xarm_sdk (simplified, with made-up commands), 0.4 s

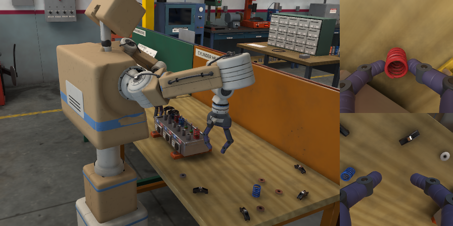R 288 -349 200, 0 1 -100, -36 93 1, 37, tips 0 -27 146, 0 26 146. L 441 298 39, -1 0 -100, 80 59 -1, 25, tips 0 21 146, 0 -20 146. Base. Camera -455 -1112 750, 53 77 -37, 83 -56 3
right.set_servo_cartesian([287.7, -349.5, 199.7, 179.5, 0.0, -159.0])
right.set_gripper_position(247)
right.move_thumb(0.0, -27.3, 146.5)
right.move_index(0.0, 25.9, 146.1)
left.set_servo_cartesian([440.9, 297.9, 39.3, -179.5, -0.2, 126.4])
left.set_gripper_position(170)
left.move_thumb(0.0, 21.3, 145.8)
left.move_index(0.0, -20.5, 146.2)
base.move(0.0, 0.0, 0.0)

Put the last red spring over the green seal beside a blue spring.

right.set_gripper_position(244)
right.move_index(0.0, 25.3, 146.0)
left.set_servo_cartesian([441.3, 297.5, 62.9, -179.6, -0.2, 126.4])
left.set_gripper_position(67)
left.move_thumb(0.0, 13.0, 143.1)
left.move_index(0.0, -7.4, 141.6)
